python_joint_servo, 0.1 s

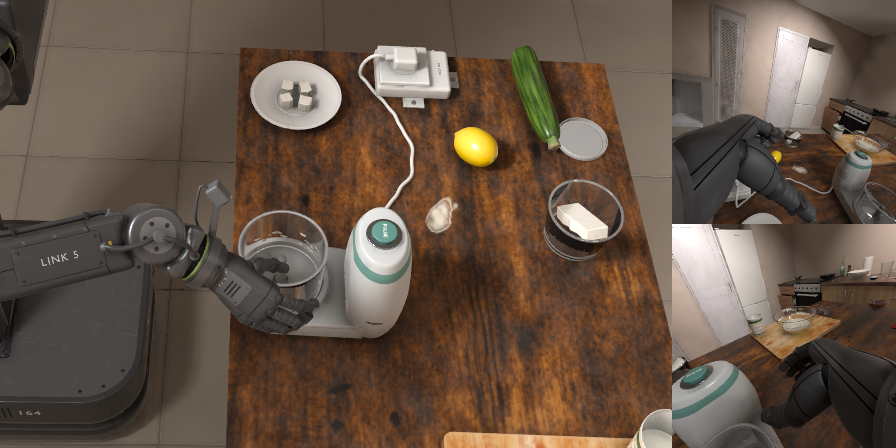R joints 50 104 -53 125 48 -41 124, 491 -433 184, 64 41 -65, 53 -85 -1, 49, tips 13 8 105, 18 70 106, 3 70 105, -10 70 102, -23 72 91. L joints 82 52 -53 130 64 -61 101, 467 41 325, 13 -81 -57, -99 -5 -15, 81, tips 13 10 103, 18 -89 104, 3 -89 105, -11 -90 102, -24 -88 86. Torso joints 715. Camera 425 -1051 1232, 9 56 -82, 100 -3 9
right.servo_j([0.874, 1.823, -0.928, 2.176, 0.836, -0.712, 2.169])
right.gripper.move(0.049)
right.move_thumb(0.013, 0.008, 0.105)
right.move_index(0.018, 0.070, 0.106)
right.move_middle(0.003, 0.070, 0.105)
right.move_ring(-0.010, 0.070, 0.102)
right.move_little(-0.023, 0.072, 0.091)
left.servo_j([1.431, 0.900, -0.923, 2.270, 1.124, -1.069, 1.758])
left.gripper.move(0.081)
left.move_thumb(0.013, 0.010, 0.103)
left.move_index(0.018, -0.089, 0.104)
left.move_middle(0.003, -0.089, 0.105)
left.move_ring(-0.011, -0.090, 0.102)
left.move_little(-0.024, -0.088, 0.086)
torso.move(0.715)

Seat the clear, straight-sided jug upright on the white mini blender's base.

right.servo_j([0.884, 1.849, -0.929, 2.156, 0.875, -0.678, 2.128])
right.move_middle(0.004, 0.070, 0.105)
right.move_ring(-0.011, 0.070, 0.102)
right.move_little(-0.023, 0.072, 0.092)
left.servo_j([1.430, 0.899, -0.923, 2.269, 1.123, -1.068, 1.758])
